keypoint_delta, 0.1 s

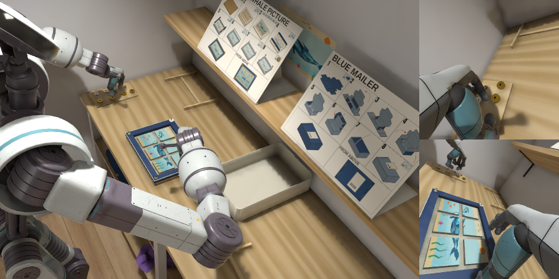R -35 1249 1260, -1 99 16, 0 -16 99, 110, tips 22 -7 153, 34 123 155, 9 123 155. L -376 1289 1693, 0 100 0, -25 0 -97, 17, tips 24 -32 133, 26 -84 136, 9 -54 93. Base. Camera 1342, 4 68 73, 100 -5 0

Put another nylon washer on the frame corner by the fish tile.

R500500500500499505500501496t500500500i500500500m500500500 L451505530500500505498500496t500500500i500500500m500500500 B500500500
